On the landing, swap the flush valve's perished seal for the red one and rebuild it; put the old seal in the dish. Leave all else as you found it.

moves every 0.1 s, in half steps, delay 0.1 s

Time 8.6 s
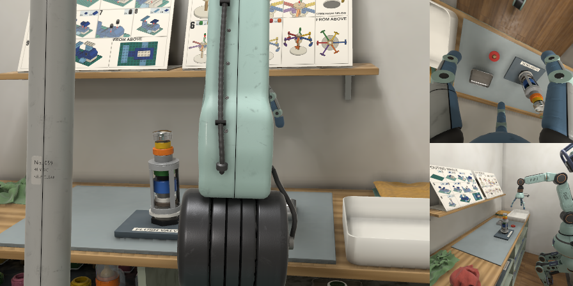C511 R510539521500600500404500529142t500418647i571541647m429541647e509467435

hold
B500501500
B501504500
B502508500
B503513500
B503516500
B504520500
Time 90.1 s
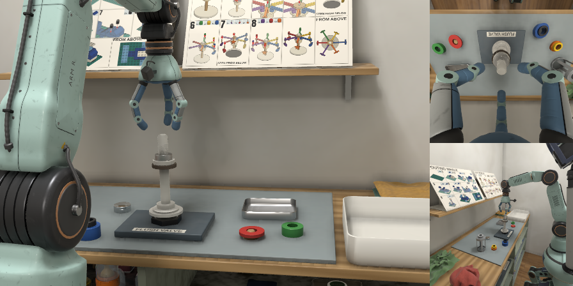C511 R469544552500600500425500566066t500459646i536520647m464521646e445467470

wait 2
R500516500t500502500i497498500m503498500
R500534500t500508499i490494498m510494498
R500552500t500504499i495497499m505497499
R500564500t500499500i501501500m499500500
R500562500t500497501
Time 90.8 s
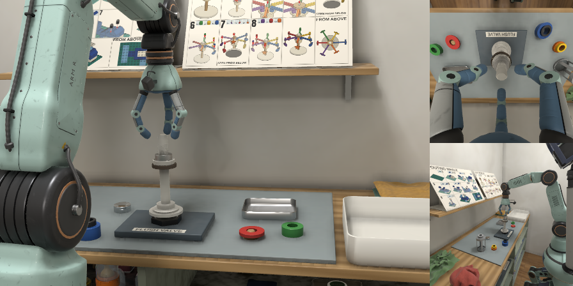C511 R469551552500600500425500566053t500464646i529517645m471517645e445467471

R500554500m496502501
R500540500
R500526500
R500510500
hold
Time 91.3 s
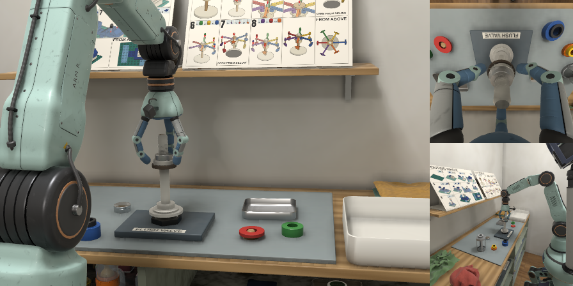C511 R469564552500600500425500566061t500461647i533519646m466519646e446469475

R500500500
hold
Rt500505500i496498500m504498500
hold
Rt500505500m504498500
Rt500505500i496498500m504498500
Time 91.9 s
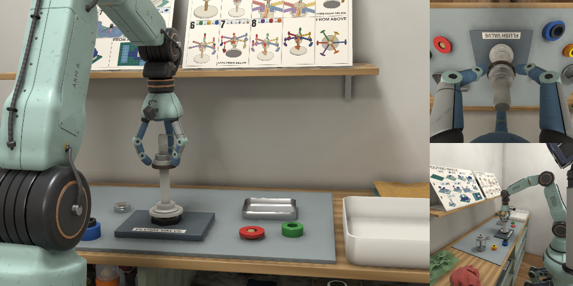C511 R469564552500600500425500566054t500465647i530518646m469518646e446469475

Rt500505500m504498500
Rt500505500i497498500m504498500
Rt500501500i497498500m504498500
Ri501500500m504498500
Rt500502499i499499500m501499500
Rt500506498i495497498m504497498
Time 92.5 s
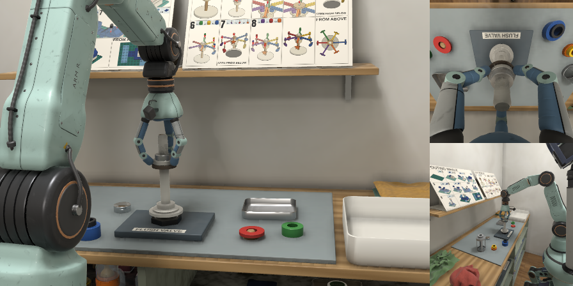C511 R469564552500600500425500566046t500469647i528516647m474515647e446469475

Rt500510497i490494497m508495497
Ri489494497m509495497
R500498500i490494497
R500482500
R500462500
R499436499
R499412501
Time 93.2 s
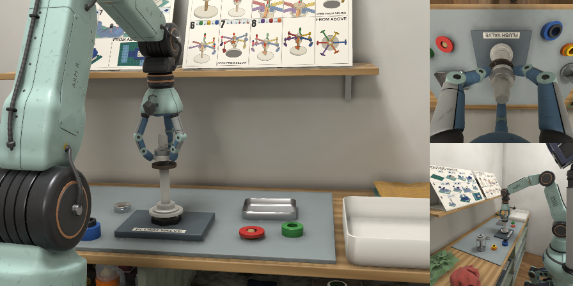C511 R469560552500600500425500566043t500472646i527516646m475515646e446468474

R493404502
R482410505
R451448515500504500500
R422492526500508500500
R415530528500510500500
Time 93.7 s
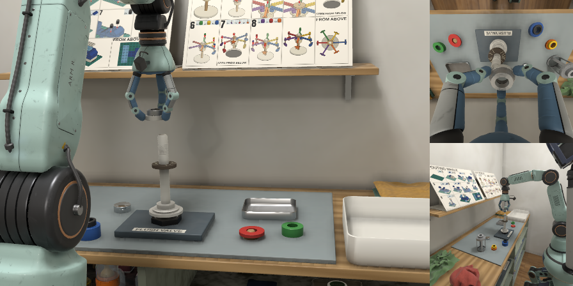C511 R464538553500600500426500567043t500471646i527516646m475514646e444467469

R421552528500512500500
R437572521499512501500
R451586515499510501500
R461596513501510501500
R467594510501510501500
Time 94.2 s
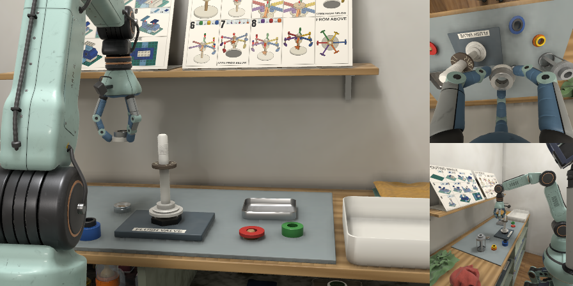C511 R444554560500600499433501574043t500471646i527516646m475514646e441469477

R468596509501510501500
R467596510500510500500i491493497m509496497
R467596510500510500500
R468594511501508501500
R474590508501508501500
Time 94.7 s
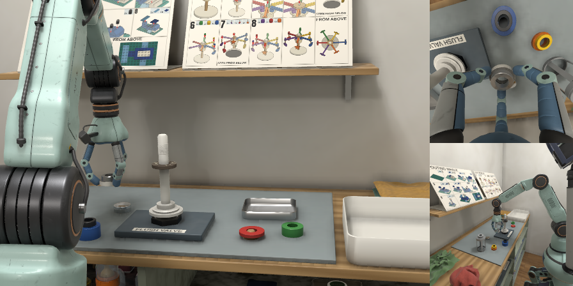C511 R435581563500600499440501580043t500471646i527516646m475515646e439475488

R481582507501506499500
R489562503
R494542500501502501500
R499528499
R501520499
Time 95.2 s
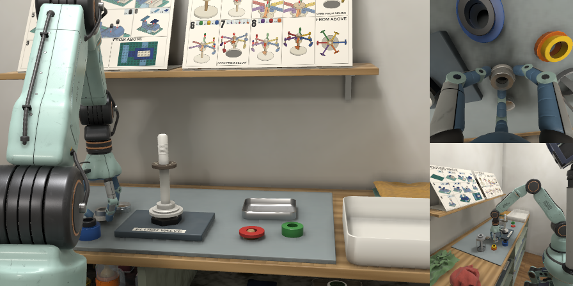C511 R430601564500600500444500583043t500471646i527516646m476515646e437483499

R500512500
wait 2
Rt500504499i495497499m504498499
R501504499t500501500i499500500m501500500
Rt500498500i502501500m498501500
R500504500t500495500i504502500m496502500
R500502500t500488500i509505500m490505500
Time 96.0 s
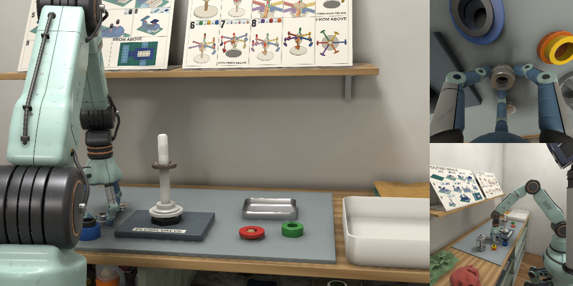C511 R430602564500600500444500583045t500471646i528516646m475516646e437483499

R500498500t500484500i513507500m486507500
R500482500t500484500i513508500m486508500
R501460499t500494500i505503500m492504500
R507432498500498500500t500501500i499500500m499501500
R515408495500494500500i496498500m502499500
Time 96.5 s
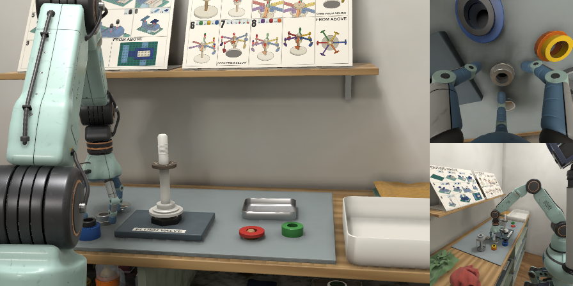C511 R430598564500600500444500583078t500453646i541524646m460523646e437481497

R526396492500492500500
R535398488499490499500
R539398487499488499500
R538400488499488501500
R539396490499488501500
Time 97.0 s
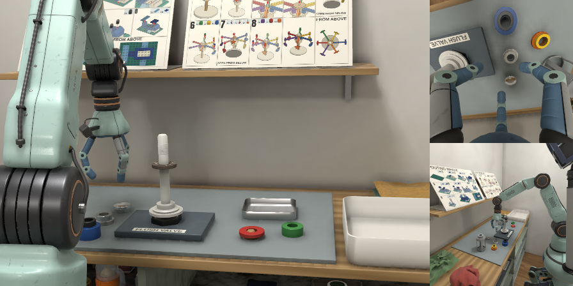C511 R438571562500600500438500578072t500456646i538522646m462522646e440472483

R542400487499488499500
R554412482499488499500
R570428477500488500500
R584456473500488500500
R591480471499490499500
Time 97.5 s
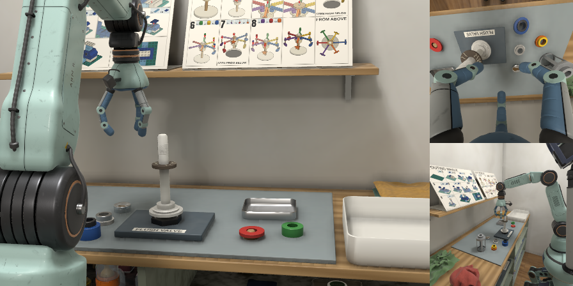C511 R454544556499600501428499570071t500456646i538522646m462522646e443467471

R574496478499492499500
R552502485
R525502490499498499500
hold
hold
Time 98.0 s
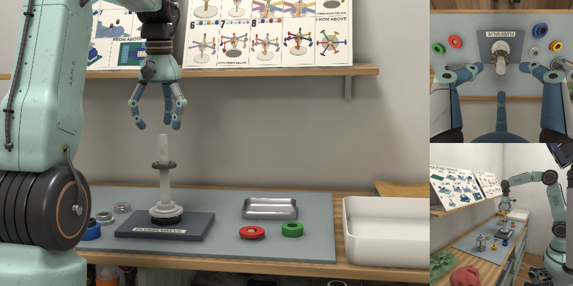C511 R469543552500600500425500566071t500456646i538522646m462522646e445467470

R499502501501500499500
hold
hold
hold
R500518500
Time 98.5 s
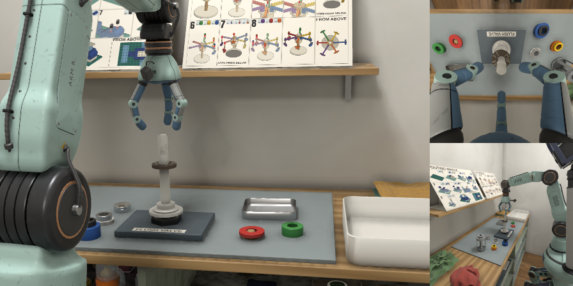C511 R469544552500600500425500566071t500456646i538522646m462522646e445467470

R500540500
R500560500
R500570500
R500570500
R500562500
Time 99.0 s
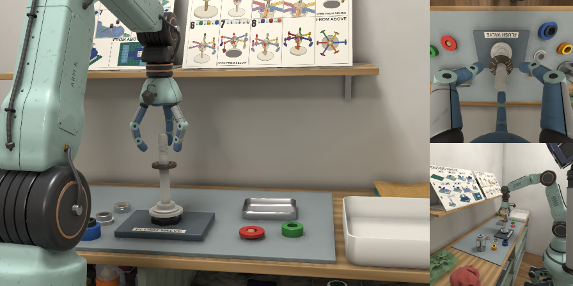C511 R469559552500600500425500566071t500456646i538522646m462522646e446468473

R501546499
R501530499
R500514500
hold
hold
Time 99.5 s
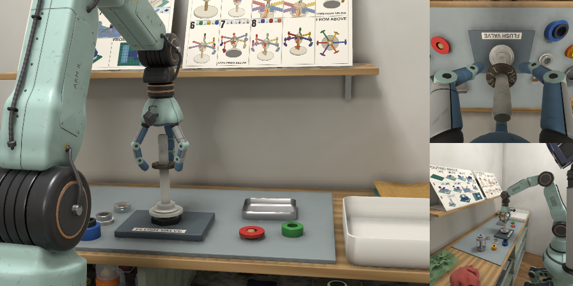C511 R469567552500600500425500566071t500456646i538522646m462522646e446469476

Rt500505500i496498500m504497500
hold
Rt500505500i496498500
Rt500505500i496498500m504498500
Rt500505500i496497500m504498500
Rt500505500i496497500
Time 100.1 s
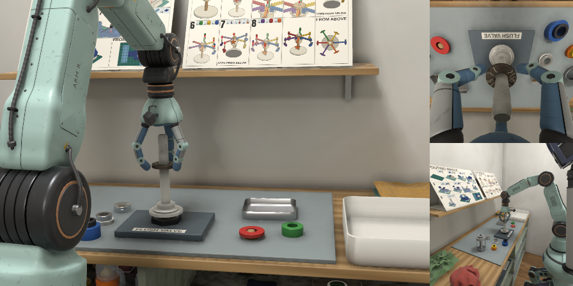C511 R469567552500600500425500566061t500462646i533520646m466519646e446469475

Rt500505500i496498500m504498500
Rt500499500i496498500m504498500
Ri501500500
Rt500505499i495497499m504497499
Rt500516496i483490494m516491495
Rt500524491i472484487m526485487
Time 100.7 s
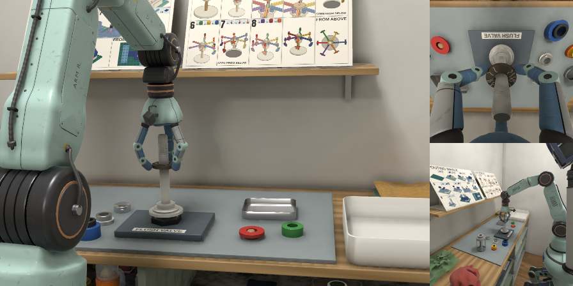C511 R469567552500600500425500566053t500465647i530517647m471517646e446469475

Rt500526490i470483485m529484485
R500492500t500525490i471482485
R500482500
R500466500
R500454500
R500442500
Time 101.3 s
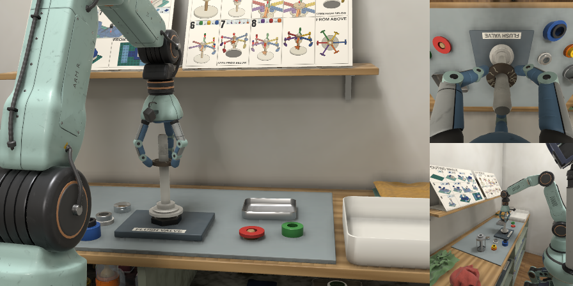C511 R469564552500600500425500566049t500467646i528518646m472516646e446469475

R499430499
R499428499
R504432501
R530444511503500500500
R558464520506500500500
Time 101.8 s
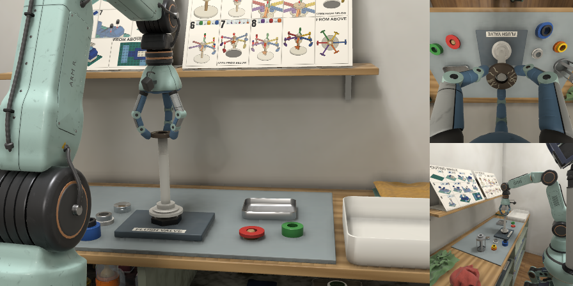C511 R469547552501600500425500566049t500467646i528517646m472516646e445467470

R582500526508500500500
R596524528510500498500
R596540522507500498500
R594552515507500498500
R585562510506500497500
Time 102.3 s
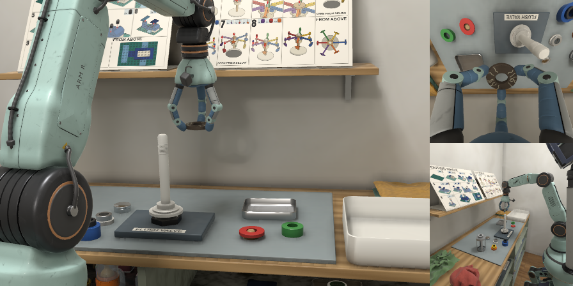C511 R493548559501600508425496566049t500467646i528518646m473516646e454472479

R582572504506500497500i472481485m528486487
R579576502
R578574503504500498500
R577574505
R574578508504500498500i470483485m526483487
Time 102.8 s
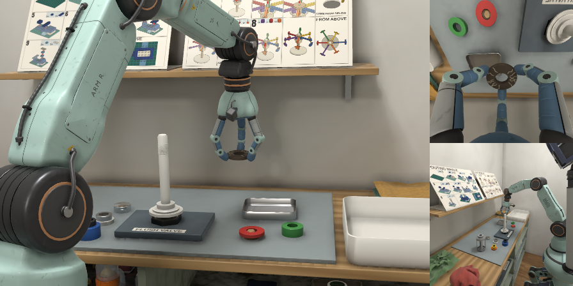C511 R514566560501599511424494565049t500467646i529516646m474518646e464479486

R557582517
R541580526503500497500
R521564527
R510546522
R502522513i469485485
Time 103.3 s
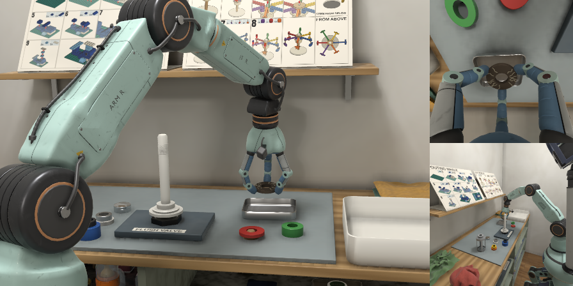C511 R528587566502599513424493565049t500467646i530516646m474517646e475492495

hold
hold
hold
hold
R505516513
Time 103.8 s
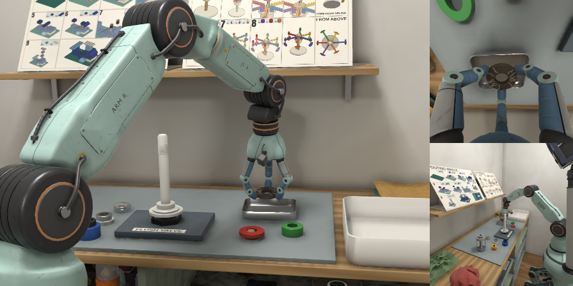C511 R528589567503599514424493565049t500467646i529517646m473517646e476494497

R510530525
R508538526
R505538518
R502534507
R501528501
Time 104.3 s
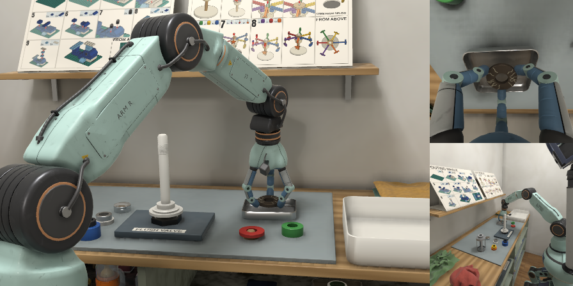C511 R530597572503599513424493565049t500467646i529517646m473517646e479501501

R500514500
R500504500
hold
hold
Rt500512496i484491494m514491495
R500498500t500499500i499500500m501500500
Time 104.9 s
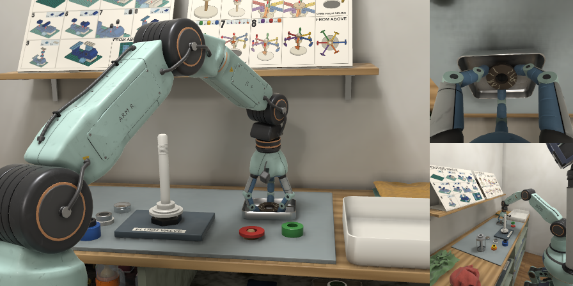C511 R530601572503599514424493565050t500467646i529517646m473517646e479502502

Rt500498500i502501500m498501500
Rt500496500i503502500m497502500
Rt500494500i505503500m494503500
R500496500t500494500i505503500m494503500
R500482500t500496500i503502500
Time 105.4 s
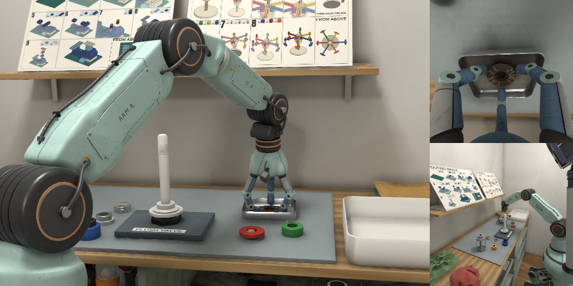C511 R530600572503599514424493565060t500461646i533520647m468519646e479502502

R498468496t500499500
R492458476497500500500
R484456453494500503500
R475468429492500503500
R469486412490500502500
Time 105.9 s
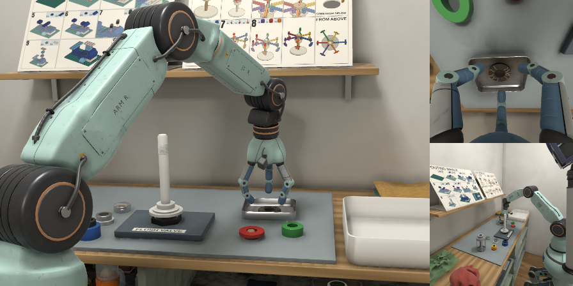C511 R527591565502599511424494565066t500459646i535521647m465521646e477495498

R464494405490500502500
R466494407489500503500
R467500408487500502500
R472510418489500501500
R482524448493500502500
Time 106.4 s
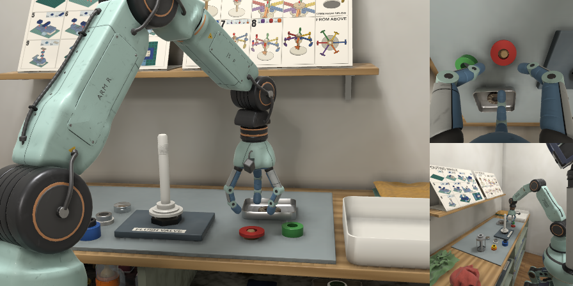C511 R518590540501600502424499565066t500459646i535521647m465521646e469481486

R493532478
R498524496
R500508500
hold
hold
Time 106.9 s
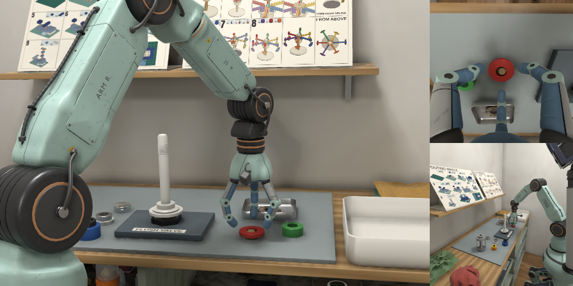C511 R517595535500600500424500565066t500459646i535521647m465521646e468480485

hold
R500516500t500498500i502501500m498501500
R500530500
R500530500
R500524500
R500512500
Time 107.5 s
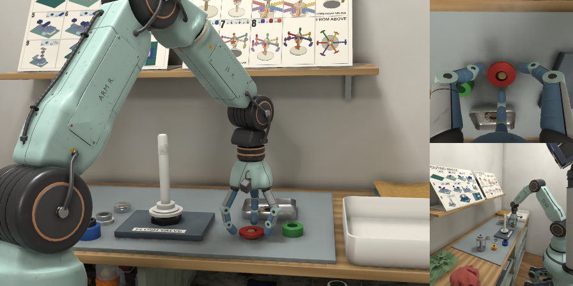C511 R517600535500600500424500565069t500457646i537522646m463522646e470483487

hold
hold
Rt500505500i496497500m504497500
hold
Rt500505500i496497500
Rt500505500i496497500m504498500
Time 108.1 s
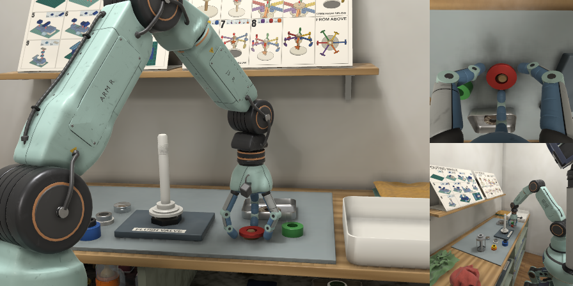C511 R517601535500600500424500565062t500461646i534520647m466520646e470483487

Rt500505500i496498500m504498500
Rt500505500i496498500m504498500
Rt500505500i496498500m504498500
Rt500504499i494496498m506497499
Rt500516494i479488491m520488492
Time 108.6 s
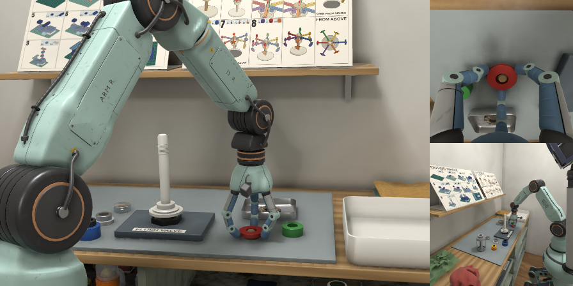C511 R517601535500600500424500565053t500467647i530518647m469518647e470483487

Rt500526489i467481482m532481483
R500498500t500529487i464479479m536479479
R500484500t500528487
R499462501i465481480
R493436502
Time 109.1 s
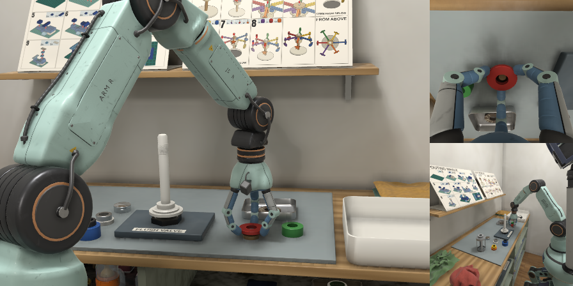C511 R517599535500600500424500565049t500469646i528515646m470517646e470482487

R485416505
R471412511
R457410518
R450414519
R447412520
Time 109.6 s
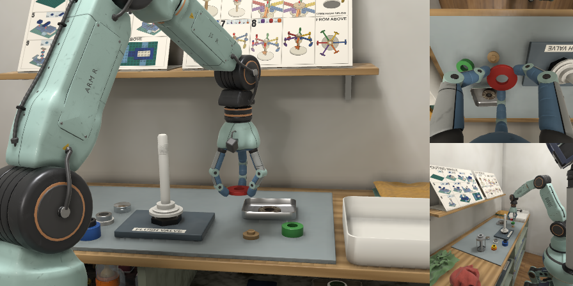C511 R509576538500600500424500565049t500470645i528516646m470517646e461474479

R448414518499500501500
R448414518
R447416520i464483480m536480479
R443418521
R432434525
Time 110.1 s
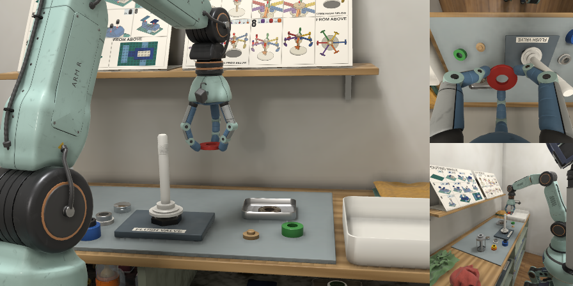C511 R495552543500600500425500566049t500470645i528516646m470517646e451469472

R422454529
R414476533
R416496530
R436504523
R457504515
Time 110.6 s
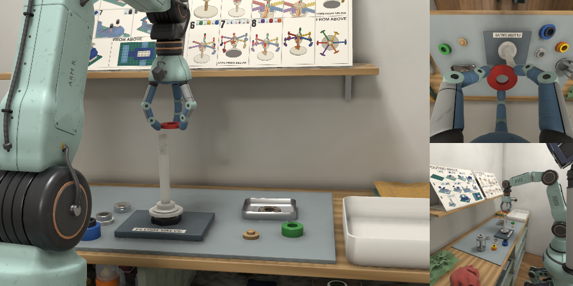C511 R473544550500600500425501566049t500470645i528516646m470517646e446467470

R479502508
hold
hold
R500500500
hold
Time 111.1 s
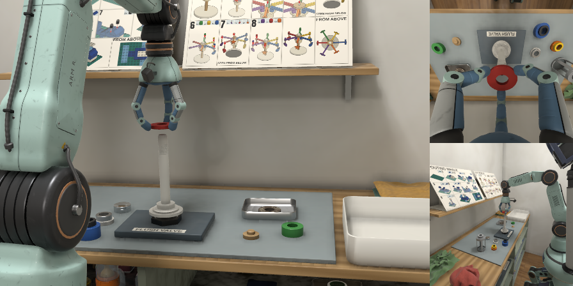C511 R469544552500600500425500566049t500470645i528516646m470517646e445467470

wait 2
R501510496t500526488i464483480m537481478
R503518494
R501522496
R499526499
R500534500
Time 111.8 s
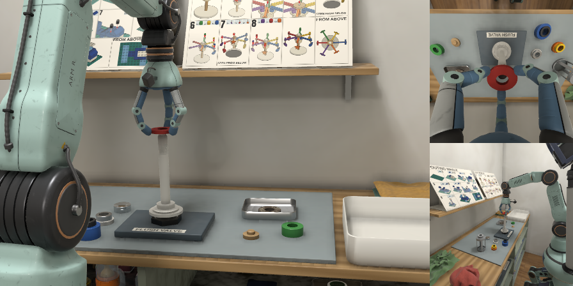C511 R469548551500600500425500566049t500470645i528516646m470517646e445467470

R500542500
R500552500
R500562500
R500562500
R500556500
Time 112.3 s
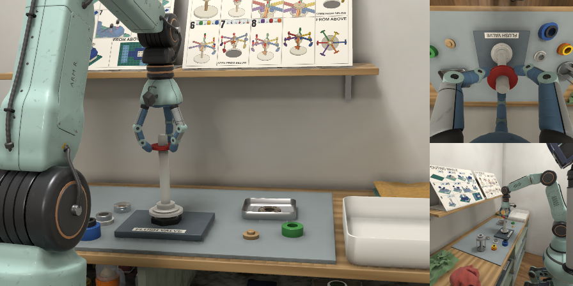C511 R469558551500600500424500566048t500471645i528517646m471518645e446468472

R500546500
R500536500t500525489i463484480m537481480
R500524500
hold
hold
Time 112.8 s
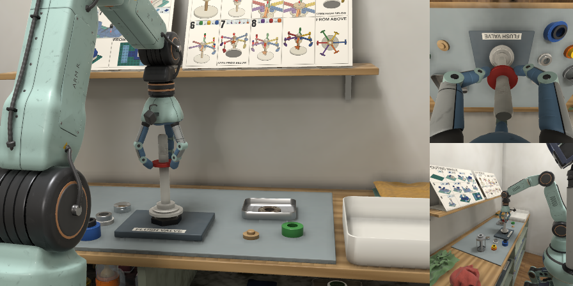C511 R469566551500600500424500566048t500471645i528517646m470518645e446469475

hold
Rt500513496i480491493m520489493
R500508500t500501500i499500500m501500500
R500506500t500498500i502501500m499501500
R500504500t500496500i503502500m497502500
R500502500t500491500i506503500m494503500
R500496500t500490501i507503501m494503501
R500482500t500493501i505502501m497501501
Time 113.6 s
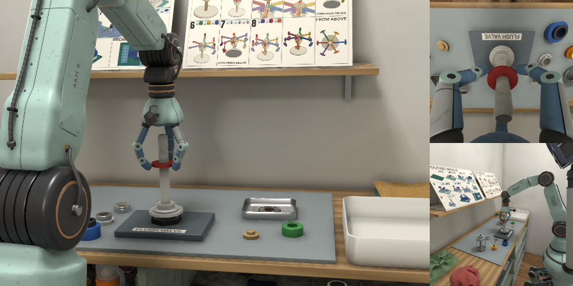C511 R469566551500600500424500566064t500461646i534520646m464521646e446469475

R500464500
R500440500
R497418500
R489410503
R475418510
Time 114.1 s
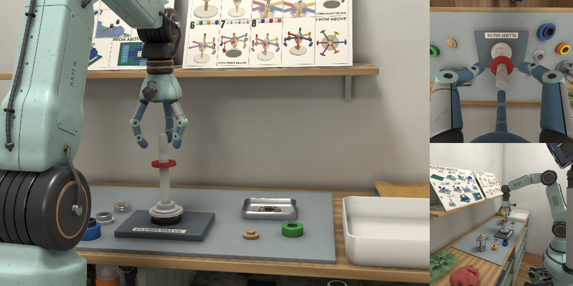C511 R469551551500600500425500566068t500459646i537521647m464521647e445467471

R446452521
R419494529
R410528531
R419548527
R435568522
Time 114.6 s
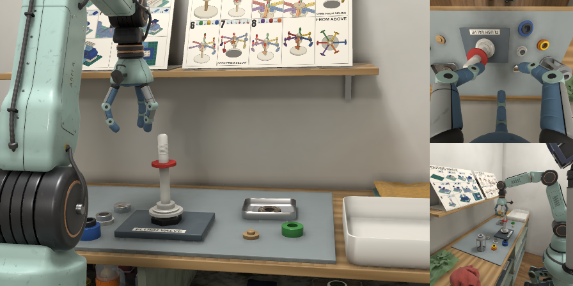C511 R448548558500600500425500566068t500459646i537521647m464521647e442468474

R450584517
R458590513
R460592512
R461592513
R461594513
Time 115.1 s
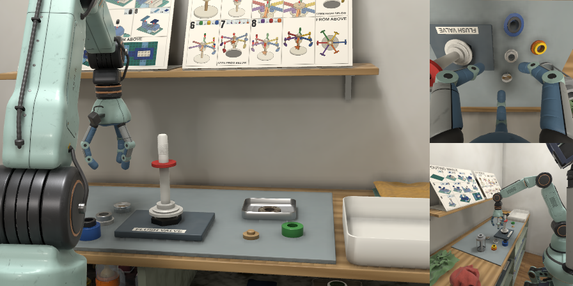C511 R437570562500600500424500565068t500459646i537521647m464521647e440472482

R465590512500500500500
R471584509
R482564505
R493544502
R499522499
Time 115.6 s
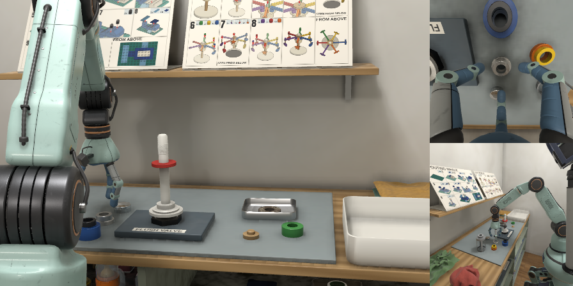C511 R429592564500600499424501566068t500459646i537521647m464521647e437479493

hold
R500500500
hold
hold
R503514500i499500500m501499500
R503528500t500507499i490494498m509494498
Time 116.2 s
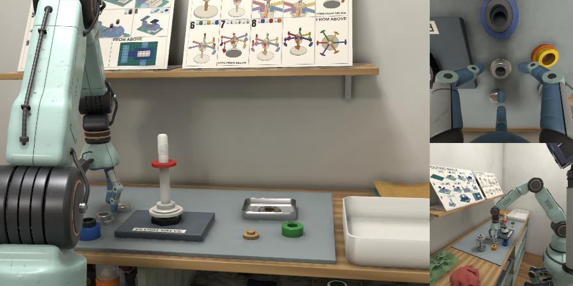C511 R429594564500600500424500566068t500459646i537521647m464521647e437480495

R501534501t500502500i497498500m502498500
R501532501t500510498i487493497m513493497
R501526501t500499501i503502501m498502501
R500518500t500498501
R500510500
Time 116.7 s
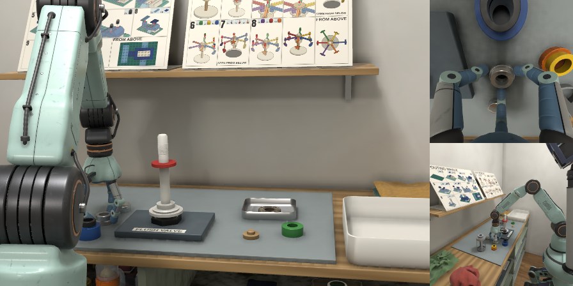C511 R430602565500600500424500566053t500464646i529517646m471517646e437483499

hold
Ri502501500m497502500
Rm496502500
Rt500505500i496497500m503498500
hold
Rt500505500m503498500
Rt500505500i496498500m504498500
